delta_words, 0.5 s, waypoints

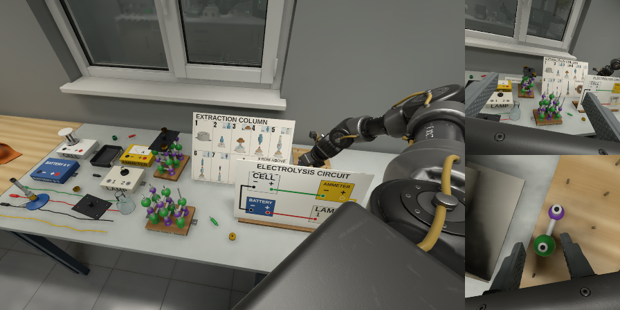R 314 674 630, -16 92 37, 92 0 40, 46. L -534 287 84, 43 7 90, 90 0 -43, 110. Base. Head -38 44. Camera 741, 0 69 72, 100 0 0

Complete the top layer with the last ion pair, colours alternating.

R down 28 tipaway 1 L away 1 B500500500 E501500
